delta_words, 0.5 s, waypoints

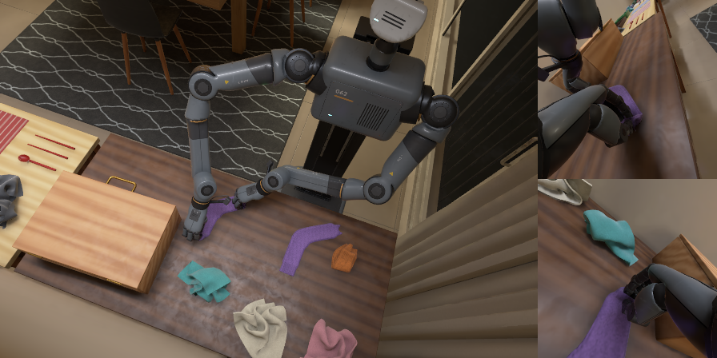R -170 1257 401, -1 100 -2, -40 -2 -91, 1, tips 18 46 117, 25 60 122, 6 67 122, -15 70 121. L -2 1257 538, -5 100 -1, 98 5 20, 0, tips 19 -47 117, 25 -61 122, 6 -65 122, -14 -66 121. Base. Camera 2074, 7 89 45, 100 -8 0

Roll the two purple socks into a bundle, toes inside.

R right 3 down 1 away 6 tipnear 2 tipleft 1 close 1t501510497i499489498m500490499r501489500 L left 6 near 1 tipleft 1t500497500i499507499m500506500r500506500 B500500500
